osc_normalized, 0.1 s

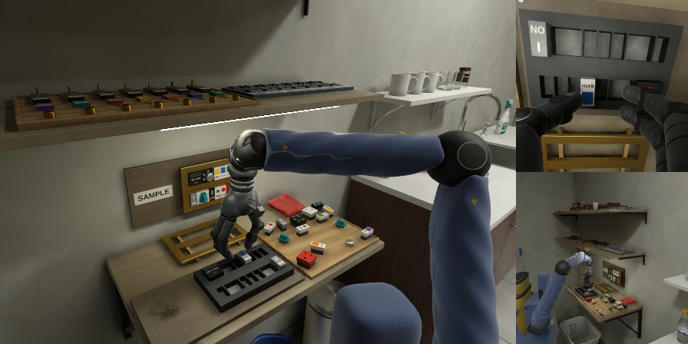R 500 153 88, -3 6 -100, -46 88 7, 49, tips 0 -36 176, 15 35 178, -15 35 178. Base. Camera -209 233 602, 91 -17 -38, -17 -98 2

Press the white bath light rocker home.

[-0.017, 0.029, -0.009, 0.002, 0.010, -0.010, 0.35, 0.000, 0.000, 0.000, 0.000, 0.000, 0.000, 0.000, 0.000, 0.000, 0.000, 0.000, 0.000]
